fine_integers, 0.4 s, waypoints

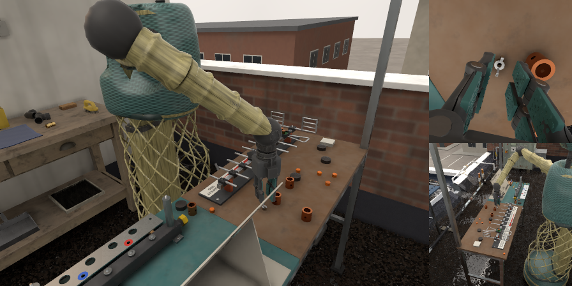R 659 -320 63, 1 0 -100, 71 70 1, 26. Base. Camera 888 -1019 616, -46 77 -44, 87 49 -5
65910,-32010,6308,12123,28916,68,2637,0,0,0

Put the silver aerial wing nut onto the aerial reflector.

65762,-32088,2101,12135,28953,26,2636,0,0,0
